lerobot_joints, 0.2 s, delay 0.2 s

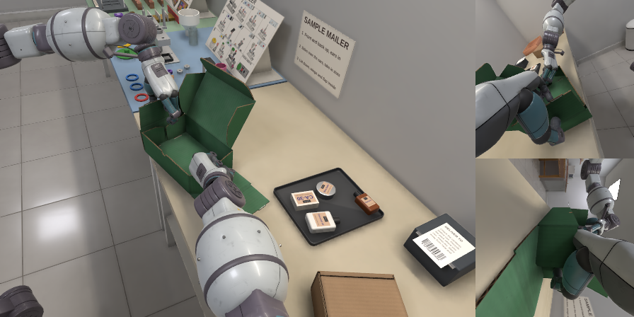R joints 113 62 -95 121 33 -11 -17, 744 -96 37, 83 22 -51, -15 97 16, 0, tips 21 47 133, 28 65 135, 9 56 78. L joints 112 50 -70 103 109 -71 -42, 704 119 101, 0 -5 -100, 1 100 -5, 25, tips 24 -26 133, 25 -90 135, 8 -54 92. Torso joints 274. Base. Camera 285 -591 690, 53 51 -68, 73 -68 6
{"right_j1.pos": 113.1, "right_j2.pos": 62.0, "right_j3.pos": -94.6, "right_j4.pos": 121.1, "right_j5.pos": 32.6, "right_j6.pos": -10.6, "right_j7.pos": -17.1, "right_grip.pos": 0, "right_thumb_x.pos": 21.1, "right_thumb_y.pos": 46.7, "right_thumb_z.pos": 132.6, "right_index_x.pos": 27.9, "right_index_y.pos": 64.6, "right_index_z.pos": 134.7, "right_middle_x.pos": 8.9, "right_middle_y.pos": 56.4, "right_middle_z.pos": 77.9, "left_j1.pos": 112.4, "left_j2.pos": 50.3, "left_j3.pos": -69.5, "left_j4.pos": 103.1, "left_j5.pos": 109.3, "left_j6.pos": -70.5, "left_j7.pos": -41.8, "left_grip.pos": 21, "left_thumb_x.pos": 24.0, "left_thumb_y.pos": -26.4, "left_thumb_z.pos": 132.7, "left_index_x.pos": 24.7, "left_index_y.pos": -90.1, "left_index_z.pos": 134.9, "left_middle_x.pos": 7.8, "left_middle_y.pos": -54.3, "left_middle_z.pos": 92.4, "t1.pos": 274.1, "forward.pos": 0.0, "left.pos": 0.0, "turn_left.pos": 0.0}

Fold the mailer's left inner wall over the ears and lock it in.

{"right_j1.pos": 106.1, "right_j2.pos": 61.9, "right_j3.pos": -88.8, "right_j4.pos": 120.6, "right_j5.pos": 26.5, "right_j6.pos": -9.9, "right_j7.pos": -16.9, "right_grip.pos": 0, "right_thumb_x.pos": 26.6, "right_thumb_y.pos": 64.4, "right_thumb_z.pos": 122.9, "right_index_x.pos": 31.7, "right_index_y.pos": 49.1, "right_index_z.pos": 123.7, "right_middle_x.pos": 8.9, "right_middle_y.pos": 56.0, "right_middle_z.pos": 78.8, "left_j1.pos": 105.4, "left_j2.pos": 56.7, "left_j3.pos": -63.3, "left_j4.pos": 100.7, "left_j5.pos": 121.6, "left_j6.pos": -67.0, "left_j7.pos": -54.8, "left_grip.pos": 20, "left_thumb_x.pos": 24.0, "left_thumb_y.pos": -27.7, "left_thumb_z.pos": 132.2, "left_index_x.pos": 24.6, "left_index_y.pos": -90.2, "left_index_z.pos": 135.0, "left_middle_x.pos": 8.8, "left_middle_y.pos": -53.3, "left_middle_z.pos": 93.4, "t1.pos": 273.9, "forward.pos": -0.2, "left.pos": 0.0, "turn_left.pos": 0.0}
